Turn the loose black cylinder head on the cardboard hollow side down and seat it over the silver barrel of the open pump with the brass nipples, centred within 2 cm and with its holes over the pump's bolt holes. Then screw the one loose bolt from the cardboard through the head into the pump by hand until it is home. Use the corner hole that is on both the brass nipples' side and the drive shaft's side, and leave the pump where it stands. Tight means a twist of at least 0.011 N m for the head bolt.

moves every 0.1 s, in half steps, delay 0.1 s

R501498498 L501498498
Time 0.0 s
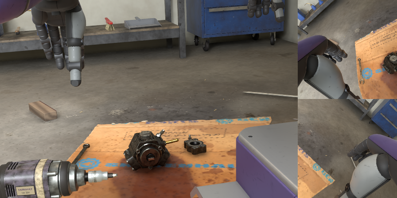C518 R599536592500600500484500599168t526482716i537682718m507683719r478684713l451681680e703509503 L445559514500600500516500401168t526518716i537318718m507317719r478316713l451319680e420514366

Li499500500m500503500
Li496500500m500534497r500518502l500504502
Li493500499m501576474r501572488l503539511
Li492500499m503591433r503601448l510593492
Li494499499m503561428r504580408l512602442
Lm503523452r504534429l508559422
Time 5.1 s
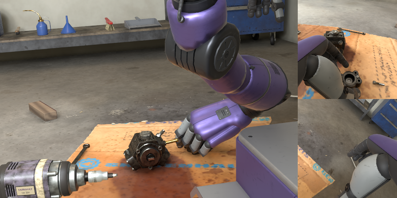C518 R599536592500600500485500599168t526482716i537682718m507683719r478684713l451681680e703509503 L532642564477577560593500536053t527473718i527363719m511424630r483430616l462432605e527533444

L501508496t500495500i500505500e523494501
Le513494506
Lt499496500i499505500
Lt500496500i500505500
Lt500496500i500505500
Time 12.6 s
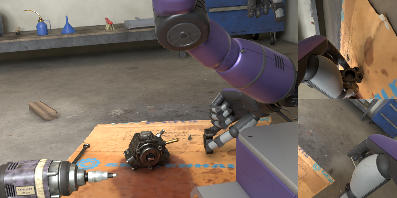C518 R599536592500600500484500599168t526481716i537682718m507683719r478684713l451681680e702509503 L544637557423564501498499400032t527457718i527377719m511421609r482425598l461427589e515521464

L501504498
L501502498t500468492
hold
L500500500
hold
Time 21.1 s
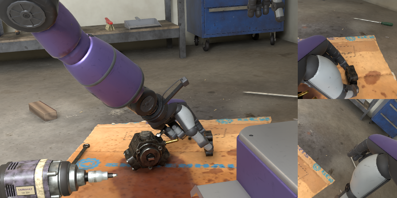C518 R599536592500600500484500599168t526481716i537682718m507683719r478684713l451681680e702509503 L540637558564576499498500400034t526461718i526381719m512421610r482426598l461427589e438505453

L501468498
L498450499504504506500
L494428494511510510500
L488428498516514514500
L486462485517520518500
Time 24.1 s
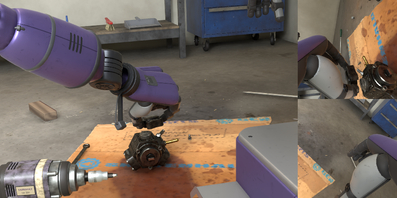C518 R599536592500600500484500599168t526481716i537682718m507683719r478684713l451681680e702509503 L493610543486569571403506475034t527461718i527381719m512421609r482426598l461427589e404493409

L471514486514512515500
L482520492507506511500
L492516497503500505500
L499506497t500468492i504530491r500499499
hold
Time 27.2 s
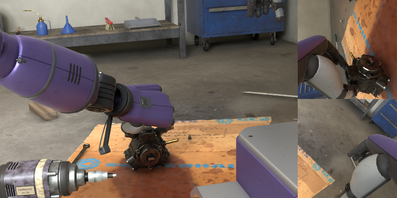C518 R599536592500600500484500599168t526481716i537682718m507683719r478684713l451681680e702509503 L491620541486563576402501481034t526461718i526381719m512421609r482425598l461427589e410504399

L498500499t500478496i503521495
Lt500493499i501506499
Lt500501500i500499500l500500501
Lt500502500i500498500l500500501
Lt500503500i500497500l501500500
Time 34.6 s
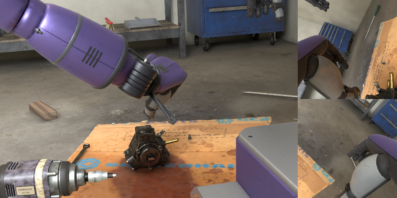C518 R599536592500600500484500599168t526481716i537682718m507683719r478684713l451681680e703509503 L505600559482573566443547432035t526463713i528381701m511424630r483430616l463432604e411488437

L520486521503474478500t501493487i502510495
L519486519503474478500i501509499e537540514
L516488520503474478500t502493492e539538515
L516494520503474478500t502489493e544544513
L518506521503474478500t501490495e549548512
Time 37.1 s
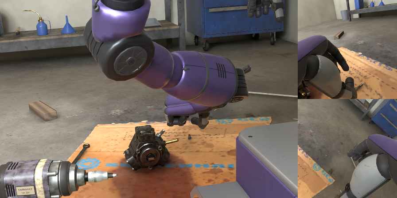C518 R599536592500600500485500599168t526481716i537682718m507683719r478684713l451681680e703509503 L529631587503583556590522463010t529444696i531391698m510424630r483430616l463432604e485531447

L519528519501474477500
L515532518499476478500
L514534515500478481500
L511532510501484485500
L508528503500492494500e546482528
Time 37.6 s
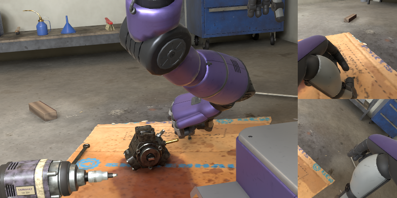C518 R599536592500600500485500599168t526481716i537682718m507683719r478684713l451681680e702509503 L533640592507582557598505481010t529444696i531391698m510424630r483430616l463432604e503530452

L500516500e527482528
L499502502498500499500
hold
hold
L499498497
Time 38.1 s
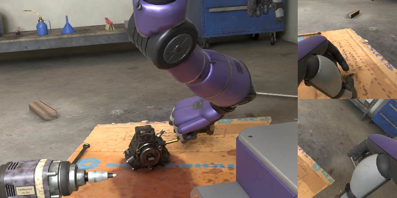C518 R599536592500600500484500599168t526481716i537682718m507683719r478684713l451681680e702509503 L533643592507582557598504482010t529444696i531391698m510424630r483430616l463432604e504528455

hold
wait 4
L501496498
hold
hold
L498500499
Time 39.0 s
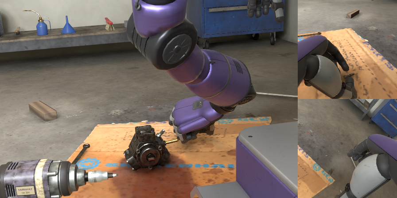C518 R599536592500600500484500599168t526481716i537682718m507683719r478684713l451681680e702509503 L533643592507582557598504482010t529444696i531391698m510424630r483430616l463432604e504529455

L491512503e523488518
L483524507502502501500m499500500e527480528
L480524508i500501500e529480528
L483514507e530484525
L491504501e526488517
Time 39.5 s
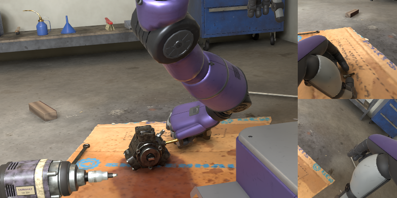C518 R599536592500600500485500599168t526481716i537682718m507683719r478684713l451681680e703509503 L530649594508581558598504481009t529444696i531392698m509424630r483430616l463432604e506526459

Le522494509
Li501500500m499500500
hold
L500498500
Li501500500
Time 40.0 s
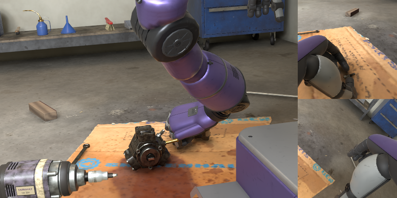C518 R599536592500600500484500599168t526481716i537682718m507683719r478684713l451681680e702509503 L530649594508582557598504481010t529444696i532392698m509424630r483430616l463432604e506525459

L500500500
L499500497
Lt500496500i499504500
Lm501500500
Lt500496500i499505500
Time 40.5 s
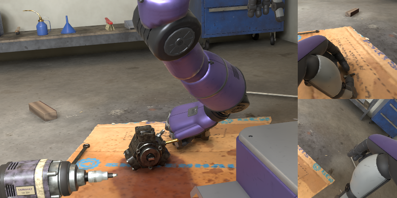C518 R599536592500600500484500599168t526481716i537682718m507683719r478684713l451681680e702508503 L530649594508582557598504481004t530440696i532395698m509424630r483430616l463432604e507525459

Lt500497500i500505500
Li500505500
Lt499498500i500505500
Lt499497500i500505500
Lt499497500i501505500
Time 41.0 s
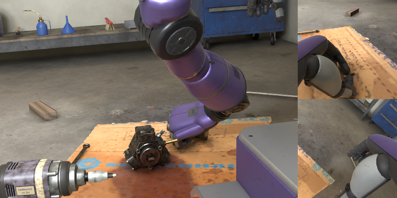C518 R599536592500600500484500599168t526481716i537682718m507683719r478684713l451681680e702509503 L530649594508582557598504481000t530436696i533402699m510424630r483430616l463432604e508525459

Lt500496500i501506500
Lt500496500i501506500
Lt499496500
Lt499500499i499501499
L500500500t500498499i500503498m500499497r500499497l500499498
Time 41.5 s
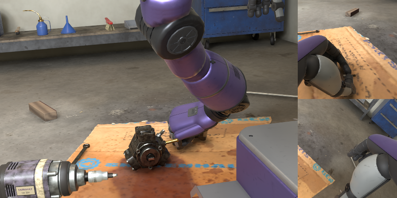C518 R599536592500600500484500599168t526481716i537682718m507683719r478684713l451681680e702509503 L529649593508582557598504481000t530433696i533407699m510424630r483430616l463432604e508525460

L500502500i500503498m501500495r500500495l501499496
Lm501501494r500500495l501499496
Lm501500494r500500495l501499496
Li499503499m501500494r500500495l500499496
Lt500497499m500500495r500499495l500499496
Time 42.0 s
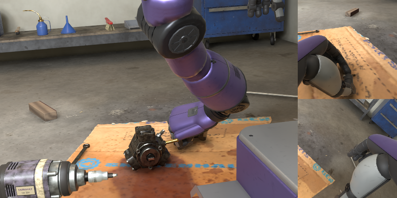C518 R599536592500600500484500599168t526481716i537682718m507683719r478684713l451681680e702509503 L529649594508582557598504481000t530433695i533408698m511424621r483430608l463430597e509525460

Lm500500495r500499495l500499496
Lt500496498i500504498m500500495r500499495l501499496
Li501504498m500499495r499499495l501499496
Lm500499496r499498496l500499497
Lm500498497l500499497
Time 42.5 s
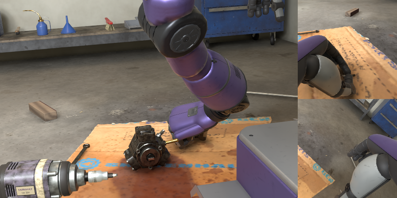C518 R599536592500600500484500599168t526481716i537682718m507683719r478684713l451681680e702509503 L529649594508582557598504481000t530433695i532408698m511423613r483428600l462428591e510524460

L501500498m500498497r500498498l500499498
L501496498r499497498
L500490500e488498504
L500484500t500498499i500502499m500500501r500499500l501500501e482498504
L500478500499500502500m500501504r500501503l501501503e477502501
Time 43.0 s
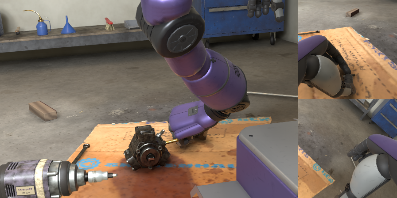C518 R598538593500600499485501599168t526481716i537683718m507683719r478684713l451681680e702509503 L530649594507582556598504482000t530433695i532408698m511421610r482425598l461427589e507524460

L497462495500504506500m500501505r500501504e475504498
L496468494497510509500t500497499i500503499m500501503r500501502
L492468487494516517500t500496499m499500500r500500499l501500500
L494468481491520522500i501504498m500499498r500499497l501500499
L490476478487522525500t501495498m500499497l500499498
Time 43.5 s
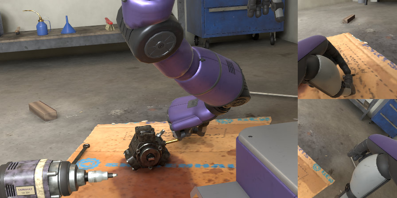C518 R599536592500600500485500599168t526481716i537683718m507683719r478684713l451681680e703509503 L528641590502586551594516471000t529433696i532408698m511422613r483426601l462428591e495525459

L490478480487522525500m500499497r499499498
L490476480489522526500i501505498r499499498
L490476478489522526500l501500499
L492478479487522525500e475492504
L492478480487522525500e476488509
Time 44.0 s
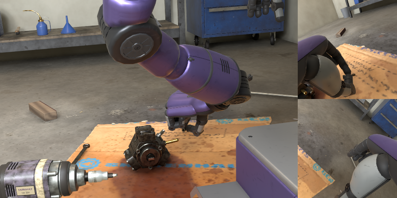C518 R599536592500600500484500599168t526481716i537683718m507683719r478684713l451681680e702509503 L524636583489590541579533449000t529433696i532409698m511421610r482425598l461427589e485524458

L490478480487522525500e477488507
L490478478487522525500
L490478478487522525500
L492478480487522525500
L490478480487522525500
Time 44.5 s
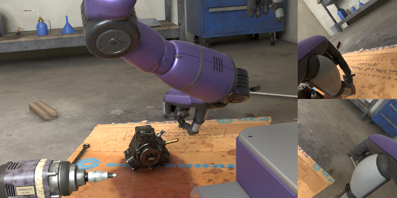C518 R599536592500600500484500599168t526481716i537683718m507683719r478684713l451681680e702509503 L521629576472590534554544428000t529433696i532409698m511421610r482425598l461427589e475521459

L493480477487522525500
L491480476487522525500e479484512
L490480478487522525500e480480515
L490478478487522527500
L490480473485522527500
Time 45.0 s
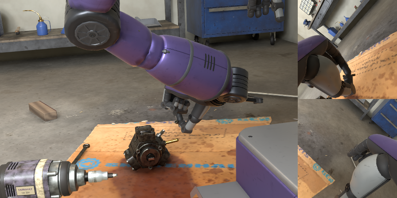C518 R599536592500600500484500599168t526481716i537683718m507683719r478684713l451681680e702508503 L517623569457584532524545414000t529433696i532409698m511421610r482425598l461427589e466515461

L487480470486520525500
L481482468487520525500
L478480465487522525500e468478508
L473480461485522527500e466474508
L471482459485520527500e465476503
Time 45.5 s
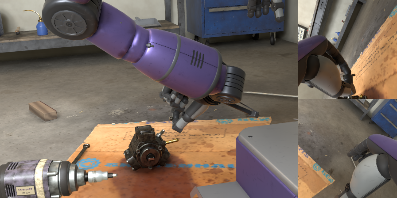C518 R599536592500600500484500599168t526481716i537683718m507683719r478684713l451681680e702509503 L512618560445576533497538407000t529433696i533409698m511421610r482425598l461427589e455509462

L471482459487520525500e467478504
L473482460486520525500
L471480461485520527500
L471480461487520527500
L473482460487520527500
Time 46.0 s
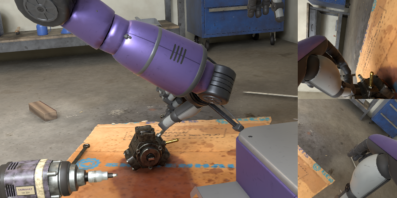C518 R599536592500600500484500599168t526481716i537683718m507683719r478684713l451681680e702509503 L502612548433564539467521408000t529433696i532409698m511421610r482425598l461427589e444501462

L472484457485518527500e477472507
L471482459487518527500e478470510
L473488461487518525500e480476504
L477498467487514521500e487484502
L484506480492508512500e499496502
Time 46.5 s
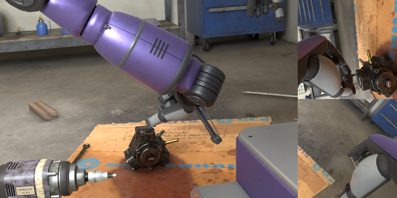C518 R599536592500600500484500599168t526481716i537683718m507683719r478684713l451681680e702509503 L496609539428553545449503414000t529433696i532409698m511421610r482425598l461427589e436493463

L494512494496502505500
L499510497t499495498i500504498m500500499
Lt499496498i500503498m500500501l501500501
Lr500500501
Lt500498499i500502499m500501504r500501503l501501503
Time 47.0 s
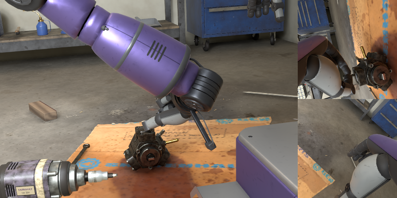C518 R599536592500600500484500599168t526481716i537683718m507683719r478684713l451681680e702509503 L495611538427552544448500415000t528432695i532408698m511421611r482425599l461427590e436494463

Lm500501505r500501504l502502504
L500500500503500499500m500501505r500501504l502502504
L500500500505500497500m500501504r500501503
L498500499506500496500
L498500499506500496500m500500502l501500501
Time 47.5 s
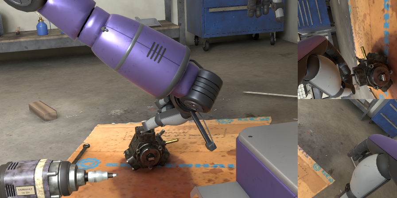C518 R599536592500600500484500599168t526481716i537683718m507683719r478684713l451681680e702509503 L495611538428553546449504414000t528433695i532408698m511424617r482427604l462430594e436494462

L498500499506500496500
L501500498
L501500498503500499500
hold
L500498500
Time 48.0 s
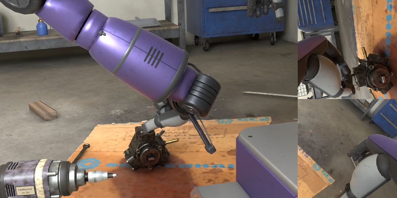C518 R599536592500600500484500599168t526481716i537683718m507683719r478684713l451681680e702509503 L495612538429553547449508415000t528433695i532408698m512424617r482427605l463430595e436495460

hold
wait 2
L501500498502500501500
L501502498
L500504500
L500504500
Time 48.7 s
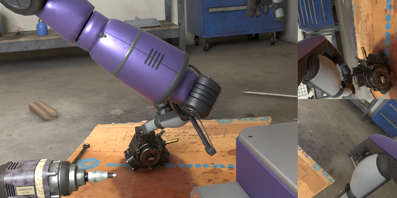C518 R599536592500600500484500599168t526481716i537683718m507683719r478684713l451681680e702509503 L495613538429552548449508415000t528433695i532408698m512424617r482427605l463430595e436496460

L500506500
hold
hold
hold
hold
Lt500499500i500501500l500500501
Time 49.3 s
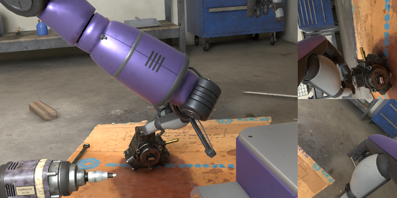C518 R599536592500600500484500599168t526481716i537683718m507683719r478684713l451681680e702509503 L495614538429552548449508415000t528433695i532408698m512424617r482427605l463430595e437497460

Lt500501500i500499500l500500501
Lt500503500i500498500l501500500
Lt500507500i499491499m500500503r500501503l501501502
Lt501513501i498485500m500502506l501502504
Lt501509500i498488500m499501509r500500503l501502505
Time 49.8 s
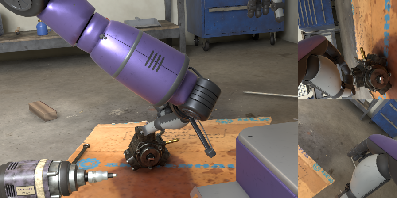C518 R599536592500600500484500599168t526481716i537683718m507683719r478684713l451681680e702509503 L495614538429552548449508415000t528438696i531402698m512424620r483428607l462431597e437497460

Lt501503500m499500507r500500504l501501504
Ll501500503
Lm500499503r500500504l501500503
Lr500500503
Lr500501503
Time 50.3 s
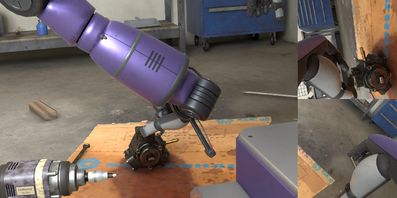C518 R599536592500600500484500599168t526481716i537683718m507683719r478684713l451681680e702509503 L495614538429552548449508415009t529444696i530392698m511424629r483428613l463432603e437497460

Ll500499501
Lr500501502
hold
L503496497
L513482492499498497500e504498506
L521466486496496492500e500492506
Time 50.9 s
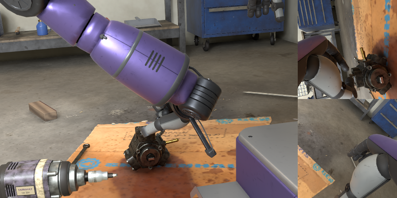C518 R599537592500600500484500599168t526481716i537683718m507683719r478684713l451681680e702509503 L496611537430554547449508414009t529444696i530392698m511424629r483429616l463431604e436496460

L523450480493490483500e485484501
L520446473490482473500i501501500m499500501e471480492
L511460461487480470500e468486481
L503480453488480473500e469494473
L498492449490480473500m500499500e470498469
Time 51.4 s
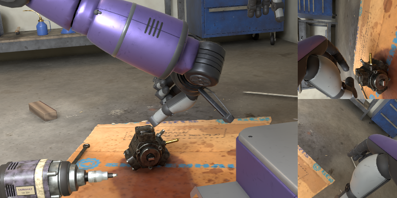C518 R599536592500600500484500599168t526481716i537683718m507683719r478684713l451681680e702508503 L501603526440575529466509406009t529444696i531392698m510424630r483429616l463431604e428491457

L499494447489480471500e467498466
L499492447489482471500e464494463
L499492447489482471500e465492461
L497494446489480471500i499500500e465490461
L497496446486480472500e465488459
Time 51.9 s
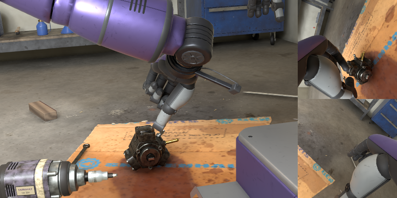C518 R599536592500600500484500599168t526481716i537683718m507683719r478684713l451681680e702509503 L501602512458590512484506401009t529444696i531392698m510424629r483429616l463431604e416488445

L497496446486482472500e464486456
L496494448488482473500e464482456
L495496446489480471500e463480454
L494496448489482471500i500501500
L496496454489486475500
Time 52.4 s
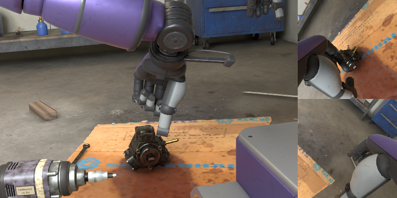C518 R599537592500600500484500599168t526481716i537683718m507683719r478684713l451681680e702509503 L502602495486599495503495400009t529443696i530392699m511424629r483429616l463431604e405482431

L497498465491488482500i501501499
L500498481495492490500
L500500494
hold
hold
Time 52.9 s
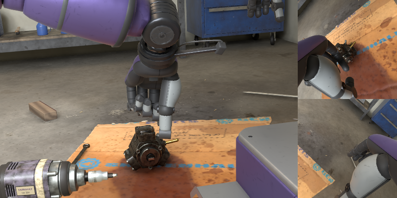C518 R599536592500600500484500599168t526481716i537683718m507683719r478684713l451681680e702509503 L502602491494599491508491401009t529443696i531392698m510424630r483429616l463431604e401480426

Li499500500
hold
hold
L498500499
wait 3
Lt506497501i500494502m499500502
Lt543477501i498463512m498496530r500501508l501501502
Lt572447486i502410506m496453578r497484560l499499528
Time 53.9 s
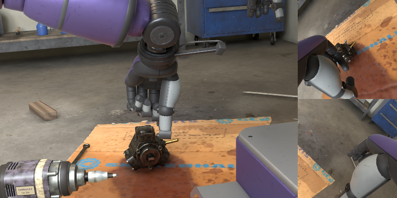C518 R599536592500600500484500599168t526481716i537683718m507683719r478684713l451681680e702509503 L502602491493599491508491401010t561429699i529364709m509423654r483431624l463433607e401480426

Lt571422462i507386480m496362575r490411593l486462570
Lt533413442i515410462m498331518r488335549l470387561
Lt494429446i514463476m501371462r491354493l465370513
Lt481460468i509484485r497427468l481410475
Lt486485490i503492492r500481485l497464475
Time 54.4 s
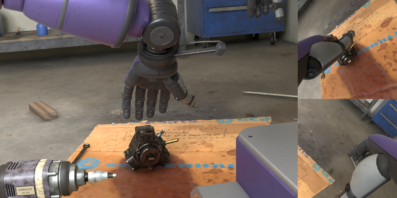C518 R599536592500600500484500599168t526481716i537683718m507683719r478684713l451681680e702508503 L502602492494599491507492401050t605322630i546256676m507235682r470260684l428299662e401480425

L501500498t492497501m500496496r500488488l502487487
L501510498t496500503r499490491
L501526498t498500501i500499499r499493493l501497497
L502544494e515520511
L503554492e517522512
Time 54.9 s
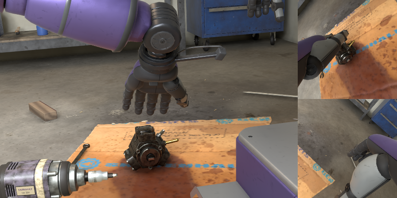C518 R599536592500600500484500599168t526481716i537683718m507683719r478684713l451681680e702509503 L503610491493599490507491401052t597318630i547249669m507231678r469247671l430285649e403483426

L499548496500500500500
L499530497
L502512501
hold
Lm501502502
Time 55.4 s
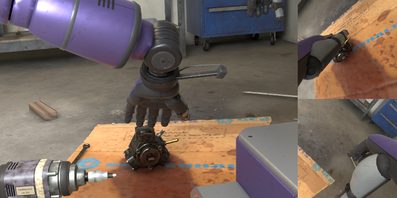C518 R599536592500600500484500599168t526481716i537683718m507683719r478684713l451681680e703508503 L502616491493599491507492401053t597318630i547249669m507230677r469247670l430285649e405486426

hold
Lm501502502
L495502496m501502502
L487502496
L487504502m501502503
L491502514
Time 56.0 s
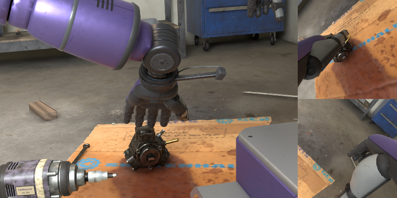C518 R599536592500600500484500599168t526481716i537683718m507683719r478684713l451681680e702508503 L501616491493599492507492401053t597318630i547249669m509231677r469247670l430285649e404485425

L501502517m499503504
L510502516
L517500506
L520500496m501503504
L517500487m501504504
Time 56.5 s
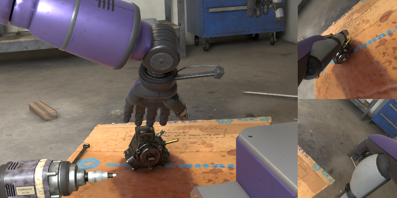C518 R599536592500600500484500599168t526481716i537683718m507683719r478684713l451681680e702509503 L503616494493599491508492401052t597318630i547249669m507231678r469247670l430285649e406487428

L509502480m501503503e504502508
L497502476m500503503
L487502481m499503503
L482502490
L478502501m498503503
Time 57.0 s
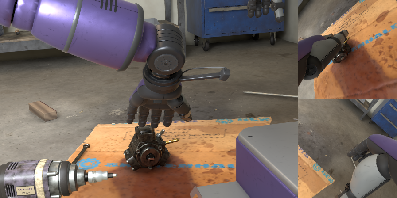C518 R599536592500600500484500599168t526481716i537683718m507683719r478684713l451681680e702508503 L503616490493599492506493400052t597318630i547249669m509232679r469247670l430285649e405486425

L480502510
L488502517m498502502
L500502519
L510502516m499502503
L516502508
